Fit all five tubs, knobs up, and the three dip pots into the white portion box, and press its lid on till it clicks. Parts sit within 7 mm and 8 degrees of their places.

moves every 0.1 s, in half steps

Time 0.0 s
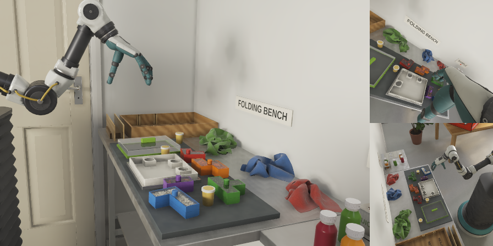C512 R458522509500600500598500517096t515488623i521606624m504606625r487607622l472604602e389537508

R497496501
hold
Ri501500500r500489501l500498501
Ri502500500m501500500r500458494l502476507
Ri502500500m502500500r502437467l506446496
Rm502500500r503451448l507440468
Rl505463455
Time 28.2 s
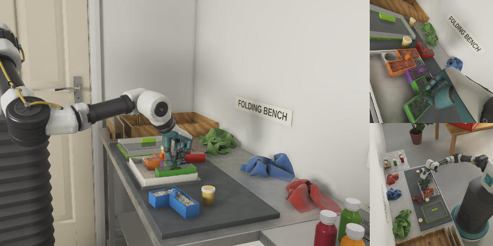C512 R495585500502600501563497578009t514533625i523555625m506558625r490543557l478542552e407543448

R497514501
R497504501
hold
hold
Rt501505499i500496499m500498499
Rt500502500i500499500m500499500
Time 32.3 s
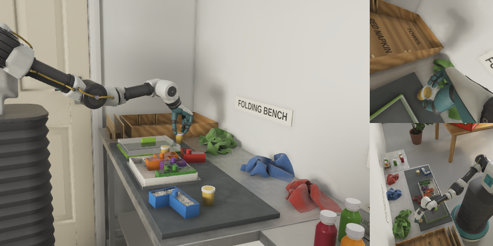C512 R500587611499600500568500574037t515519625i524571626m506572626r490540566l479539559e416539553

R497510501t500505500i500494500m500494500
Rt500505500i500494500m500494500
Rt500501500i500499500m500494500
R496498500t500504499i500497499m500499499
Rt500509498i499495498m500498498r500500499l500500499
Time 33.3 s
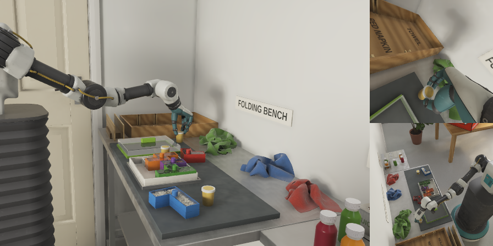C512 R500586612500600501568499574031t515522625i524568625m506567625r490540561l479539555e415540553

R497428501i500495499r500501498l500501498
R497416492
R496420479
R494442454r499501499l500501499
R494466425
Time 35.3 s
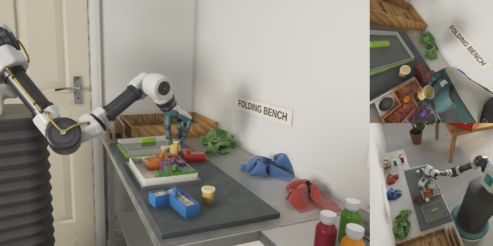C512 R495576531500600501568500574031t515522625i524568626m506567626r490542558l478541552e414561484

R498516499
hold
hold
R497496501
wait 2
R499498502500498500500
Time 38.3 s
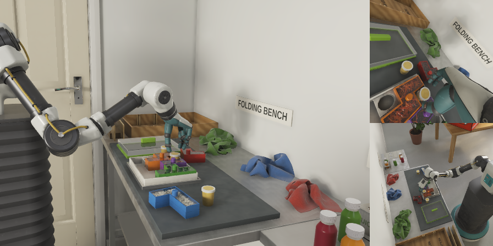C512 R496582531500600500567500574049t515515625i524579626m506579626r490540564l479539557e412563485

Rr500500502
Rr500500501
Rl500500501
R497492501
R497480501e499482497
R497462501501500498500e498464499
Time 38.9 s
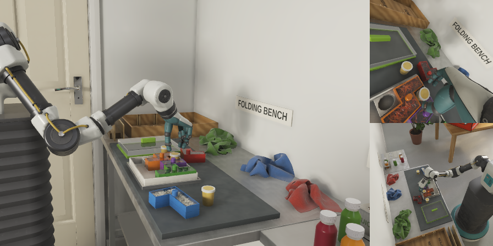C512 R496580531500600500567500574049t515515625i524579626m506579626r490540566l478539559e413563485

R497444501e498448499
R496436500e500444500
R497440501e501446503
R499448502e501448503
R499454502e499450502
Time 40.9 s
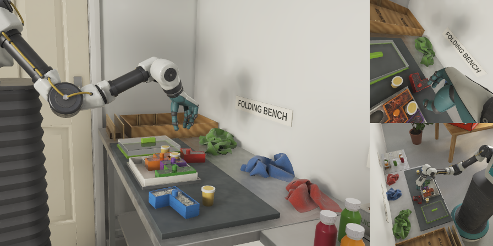C512 R502566539500600501567500574036t515521625i524572626m506572626r490540566l478539559e412537497

R543580565498500499500t500506499i499497499m500497499r500500499l501500499
R530568546t500500499i500499500m500499500r499500500l501500500
R516552529t500504499i500497499m500497499r500500499
R504528511t500507499i500496499m500496499r500500497l500500497
R501510503i499496499l500500497
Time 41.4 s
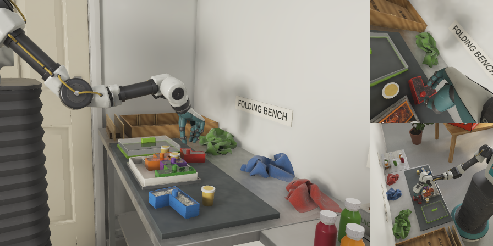C512 R508580548500600500567500574026t515528623i524568624m506568624r490540564l479540557e416534510

Rt500497501i500502501m500502501r500500501l500500501
Rr500500502l500500502
R497496503t500495501r500500502
Rr500500501l500500501
hold
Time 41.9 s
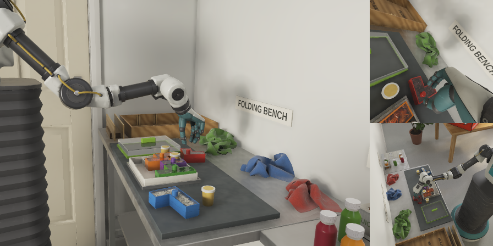C512 R508580548500600500567500574032t515523624i524570626m506570625r490540566l479539559e415534510

hold
R496506500t500505500i500495500m500495500
R496516500
R496528500t500505500i500494500m500495500
R497530501t500504500i500494500m500495500
R497528501t500504500i500494500m500495500
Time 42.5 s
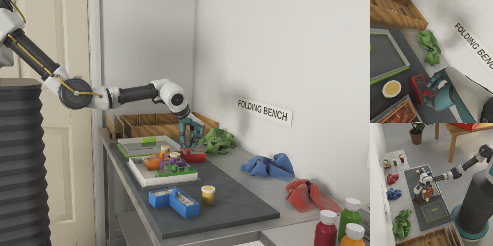C512 R507585548500600500567500574020t515529624i524563626m506564626r490540566l478539559e415534511

R497520501t500504500i500494500m500495500
R497510501t500504500i500494500m500495500
Rt500504500i500494500m500495500
Rt499500500i500499500m500494500
Rt500503499i499497499m500499499
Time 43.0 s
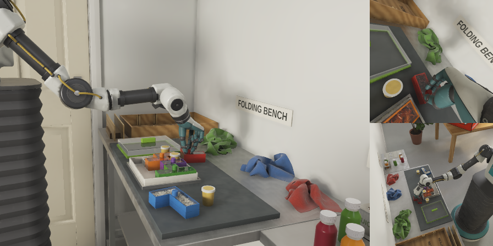C512 R507588548500600500567500574010t515532625i524557626m506557626r490540566l478539559e415534512

Rt501508497i499496498m500498498r500501498l500500498
Rt501507498i499497499m500499499r500500497
Rm500498499r500500497l501500497
R496488500t500506499r500500497
R497476501l501501498
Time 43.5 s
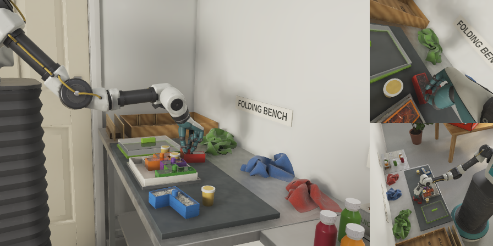C512 R507588548500600500567500574009t515533624i524557626m506558626r490540562l479540556e415534511

R498454499r500501498l500501498
R497428501i499496498r500501498
R493418495500504500500t501506498m500497498l500500498
R488420488500512500500t501507498r500501498
R475442472500526500500
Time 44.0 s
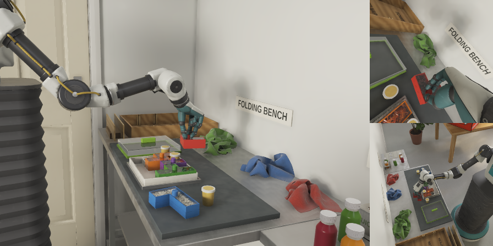C512 R506572546500600500571500571009t515534624i524557625m506558625r490542559l479540553e415535509

R462464453500542500500r499501498l500501499
R447486433500556500500
R438494418500568500500
R432496411500574500500
R429496408499578502500
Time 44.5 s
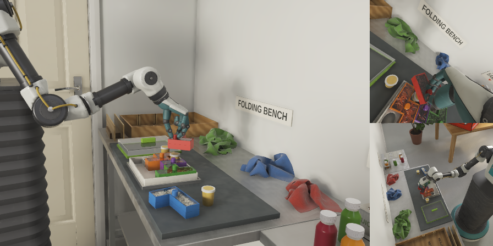C512 R493570528500600500596500527009t515534624i524557625m506558625r490542558l478541553e400545497

R431496408499578502500
R431498408500580500500
R433498409500578500500
R434498412499574502500
R445504426499562502500
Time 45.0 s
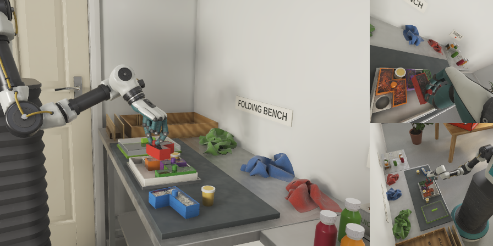C512 R477570507500600501594500465009t515534624i524557625m506558625r490542558l478541553e386550484

R459516445497548501500
R473528466497532501500
R487532485
R495528496
R499514502
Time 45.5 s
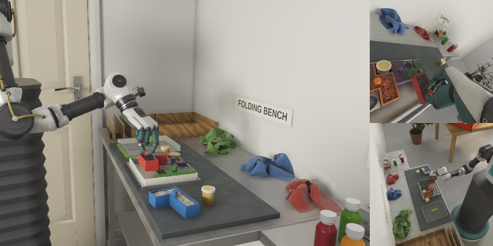C512 R473576500500600500586500448009t515534624i524557625m506558625r490542558l478541553e381551481

hold
R499498502500500500500
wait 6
R498500504500502500500
R498502504502504501500
R498506504
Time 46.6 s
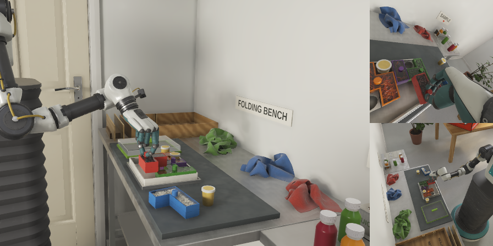C512 R473577500499600500585501447009t515534624i524557625m506558625r490542558l478541553e381551482

R499510502501502498500
R499522502
R499530502
R499534502
R497534501
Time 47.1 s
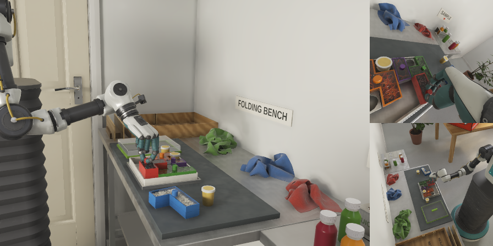C512 R473583501500600501585500447009t515534624i524557625m506558625r490542558l478541553e379552483

R497526501
R497516501
R499504502
R499500502
hold
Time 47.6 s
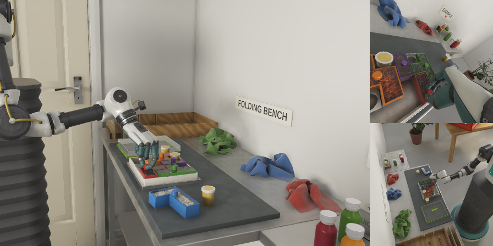C512 R473588500500600501585500447009t515534624i524557625m506558625r490542558l478541553e378552483

hold
Rt501504499i500498500m500498500
R499494502t499500500i500500501m500499500
Rt500498500i500502500m500502500
R499492502t500496500i500504499m500504499
R499480502t500490499i500511499m500511499r500500502l500500501
R500466500t500491500i500512500m500510500r500500503l500500503
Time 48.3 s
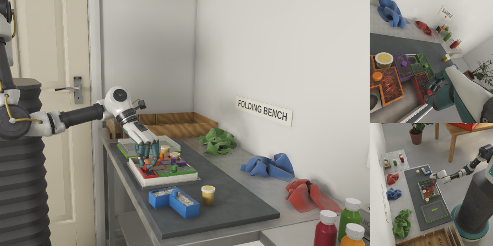C512 R473586500500600501585500447019t515529624i524562625m506563625r490542558l478541553e378552483

R502452495500504500500t500494500r500500504l501498505
R507448484500512500500t500499500r500501503l501498504
R520460459500524500500r500500502l500500502
R531480435499536502500r500500502l500500502
R545492408499550502500
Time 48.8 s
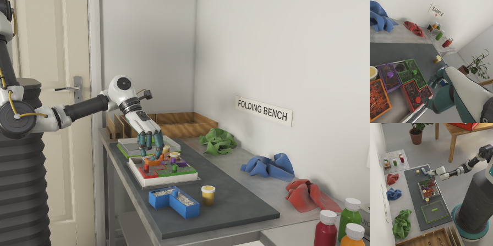C512 R477577493500600501576500435032t515523624i524571626m506570625r490542563l478540558e385548478

R551496396500560500500
R555494385498564499500r500499501
R555496386498564499500
R554496388498562499500r500499501
R550498397498558499500
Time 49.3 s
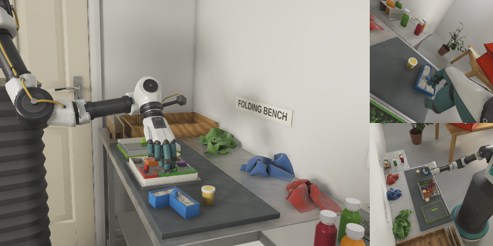C512 R490578467500600501535501406032t515523624i524571626m506570625r490541565l478540559e402539473

R538504419497546501500r500499501
R527510444498534499500
R514510469498518499500
R503504488498508499500
hold
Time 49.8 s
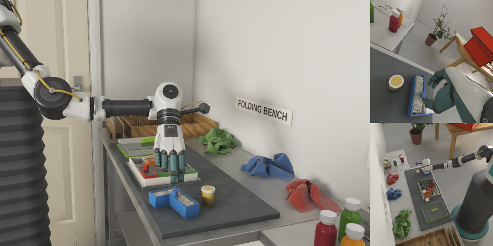C512 R496580453500600500510500401032t515523624i524571626m506570625r490540566l478540559e412533477

hold
hold
hold
hold
R497506501t500504500i500494500m500496500
R497518501
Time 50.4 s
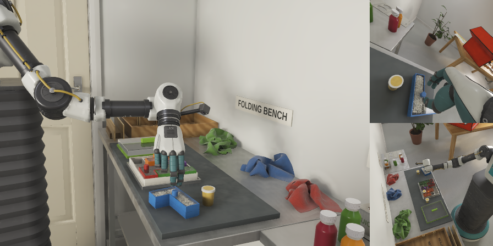C512 R496581453500600500510500400028t515525624i524567626m506568625r490540566l478540559e412533477

R497528501500498500500t500504500i500494500m500496500
R497532501501498498500t500503500i500494500m500496500
R497530503t500503500i500494500m500496500
R497524503t500503500i500494499m500495500
R499510502t500504500i500494499m500495500
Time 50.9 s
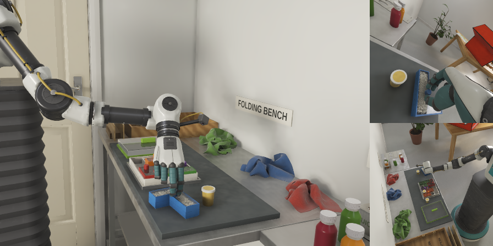C512 R496588454500600500511500401015t515530624i524558625m506561625r490540566l478540559e411534479

Rt500504500i500495500m500495500
R497496501t500504500i500496500m500495500
Rt500499500i500501500m500495500
Rt500502500i499498500m500499500
Rt501507498i499496499m500499499r500500499l501500499
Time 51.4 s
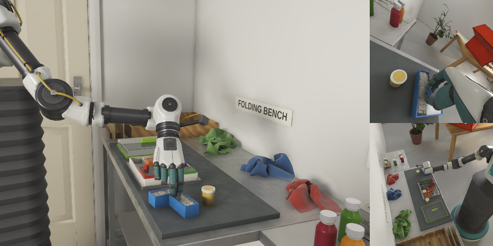C512 R496588454501600500511500401011t515531625i524556626m506557626r490540566l478540559e411534480

Rr500500497l501500498
Rt501508498i499496499m500498499l501500497
Rt500507499m500497499r500500497
R496496498r500500497l500500498
Ri499495498l500501498
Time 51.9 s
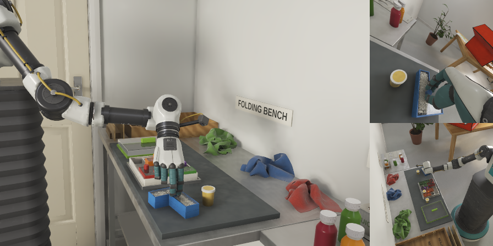C512 R496588453501600500511500401009t515532625i524555626m506557625r490540561l479540555e411534479

Rt501507498r500501498
hold
Ri499496499r500501499l500500499
Rr500501499
R497488501t501508498
R497476501r500501499
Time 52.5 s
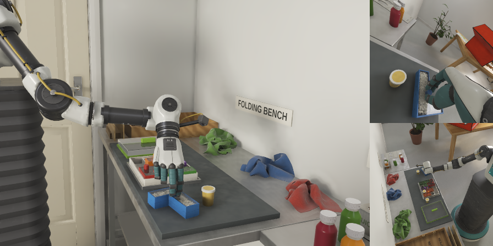C512 R496588453500600500511500401009t515532625i524555626m506557626r490542559l478541554e411534479

R497454501i499495498
R497428501m500496498r500500499l500500499
R499416508500496500500
R500420515500486500500r500500499
R501440531502470501500l501501499
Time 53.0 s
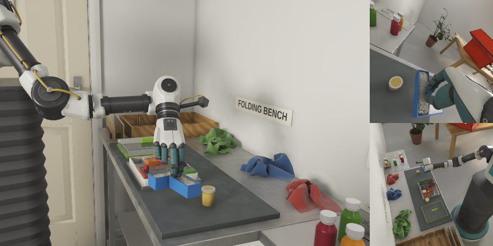C512 R496574454501600500514500401009t515532625i524555626m507557625r490542558l478540553e411532474

R504464545499450502500
R504484565499430502500
R503496578500416500500
R498498582502410501500
R492496582500406500500
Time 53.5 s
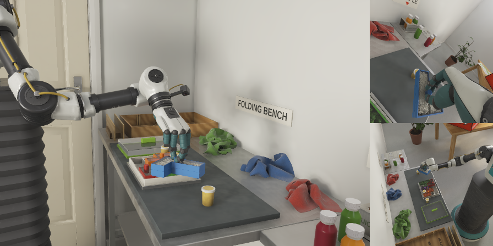C512 R497570469500600500565500424009t515532625i524555626m507557625r490542558l479541552e403535468

R489496580500404500500
R485496579502404501500
R480496579502404501500
R474496578502404501500
R469496576502404501500t502509498
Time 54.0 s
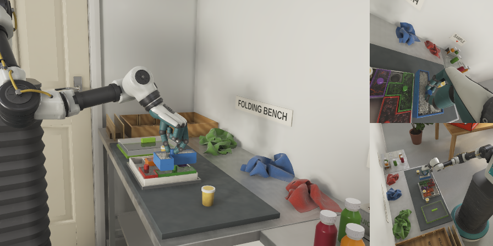C512 R493570488499600499600501493009t515532625i524555626m507557625r490542558l479541552e396534458

R465496574502404501500
R460496570502404501500
R456496570503404499500
R450496568502406501500
R445498565502404501500
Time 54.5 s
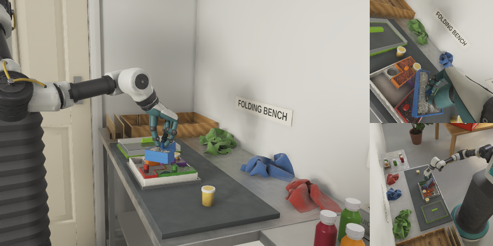C512 R484570504500600499576501565009t515532625i524555626m507557625r490542558l479541552e396528451

R441496564502406501500
R439496558502410501500
R444502552502422501500
R454512539502440501500
R469524526499460502500
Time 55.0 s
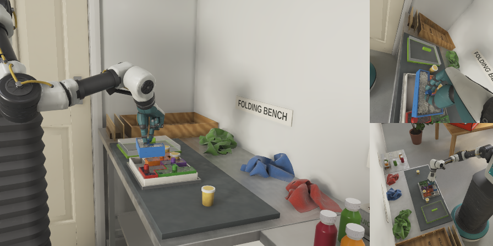C512 R471571517501600499517501599009t515532625i524555626m507557625r490542558l479541552e399530456

R484530512499480502500
R494526504
R497514501
hold
hold
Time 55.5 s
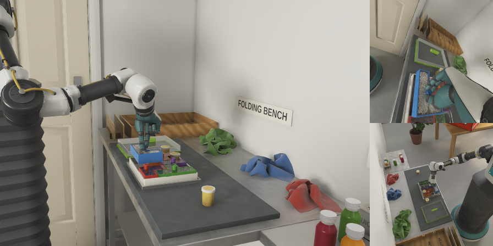C512 R469577518500600499508501600009t515532625i524555626m507557625r490542558l479541552e398534460

hold
R499498502497500501500
R501502503495500502500
R501506503
R500512504
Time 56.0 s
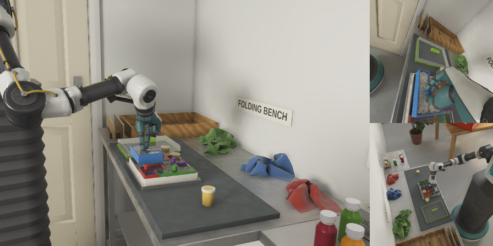C512 R469578519499600497508503600009t515532625i524555626m507557625r490542558l479541552e398535462

R499520502
R499530502
R497534501
R497534501
R497524501
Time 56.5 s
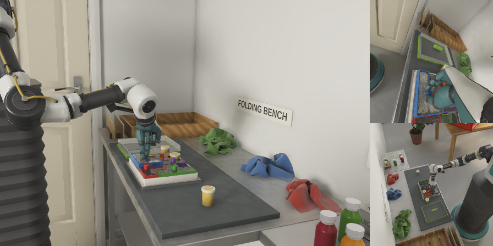C512 R469586519499600497508503600009t515532625i524555626m507557625r490542558l479541552e397538466

R499514502
R500504500
R499500502
hold
hold
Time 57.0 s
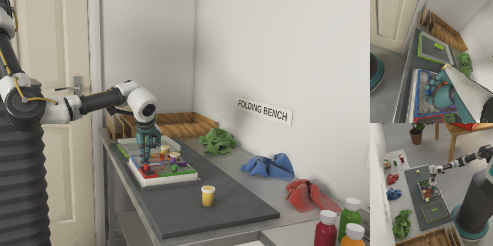C512 R469587519499600497508503600009t515532625i524555626m507557625r490542558l479541552e396539467

Rt501504499i499498499m500498499
R497494501t499500500i500499500m500499500
Rt500498500i500502500m500502500
R497490501t500496500i500504500m500504500
R499480502t500491499i501513499m500511499r500500502l500499502
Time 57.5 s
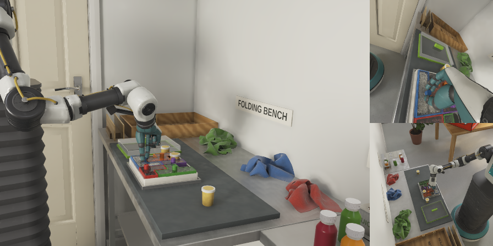C512 R469586519499600497508503600016t515529625i524558626m507560625r490542558l479541552e396539467

R499464502500502500500t500480499i500524499m500522500r500499505
R502452510500506500500t500484500i499520500m500520500r500500504l501497503
R507448523500514500500t500491500i499512500m500512500r500501503l501498503
R520460548500530500500r500500502l500498503
R533480574501548498500r500500502l500500502
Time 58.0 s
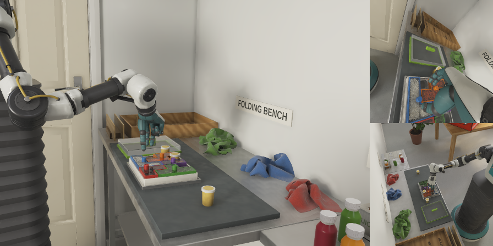C512 R472577524499600497522503598054t515512625i524581625m507581625r490542563l479538557e398538467

R542496597503564499500l500500502
R549498611503572499500r500499501
R550498614502576496500r500499501
R548498609500572496500l500501501
R537506589500560496500r500499501
